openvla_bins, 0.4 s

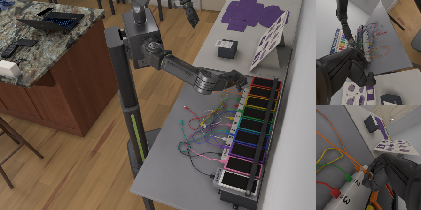R 484 -90 1795, 35 69 63, 24 -72 65, 3, tips 16 28 91, 15 48 92, 5 38 53, -9 36 47, -18 35 43. L 230 -497 1932, 45 61 65, -5 -71 70, 15, tips 14 -20 91, 14 -59 92, 6 -37 62, -8 -34 56, -17 -33 50. Base. Camera 1370, -11 -69 -71

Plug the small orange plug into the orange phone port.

131 129 127 127 128 127 1 128 128 128 128 128 128 128 128 128 128 128 128 128 128 128 128 128 128 128 128 128 48 128 128 128 128 128 128 128 128 128 128 128 128 128 128 128 128 128 128
